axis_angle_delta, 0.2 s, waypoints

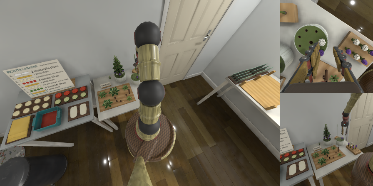R 390 -473 196, 0 -1 -100, -100 7 0, 34. Base. Camera 12 128 960, 27 -43 -86, -84 -54 0

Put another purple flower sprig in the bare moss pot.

position: -7.7 5.4 -5.6; rotation: 0.01 0.02 1.00 17.0; gripper: 3.7
base: 0.0 0.0 0.0
